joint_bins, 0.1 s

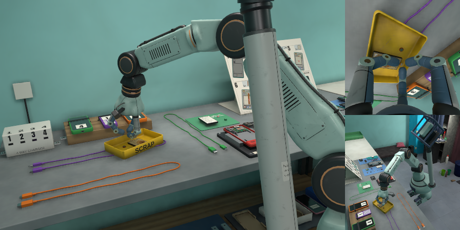R joints -34 24 73 -10 56 18, 551 331 46, 23 13 -96, 92 29 26, 15, tips 0 -16 133, 13 7 132, -14 8 133. Torso joints 25. Base. Camera -443 540 440, 89 -33 -32, -37 -93 -6

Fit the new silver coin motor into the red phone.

134 117 146 128 107 129 29 128 128 128 128 128 128 128 128 128 128 128 128 128
